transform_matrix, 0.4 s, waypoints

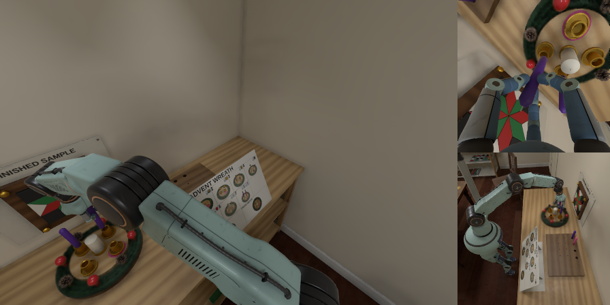R 682 237 200, 29 -5 -96, -30 94 -14, 15, tips 0 -16 146, 14 7 146, -13 8 146. Base. Camera 30 149 782, 56 -57 -60, -71 -70 0
matrix: -0.909 -0.302 0.287 0.682 -0.330 0.943 -0.053 0.237 -0.254 -0.143 -0.957 0.200; gripper: 0.015; thumb: 0.000 -0.016 0.146; index: 0.014 0.007 0.146; middle: -0.013 0.008 0.146
base: 0.000 0.000 0.000

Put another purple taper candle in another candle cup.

matrix: -0.909 -0.302 0.287 0.682 -0.330 0.943 -0.050 0.236 -0.255 -0.141 -0.957 0.190; gripper: 0.001; thumb: 0.000 -0.006 0.141; index: -0.001 0.000 0.138; middle: 0.002 -0.001 0.138
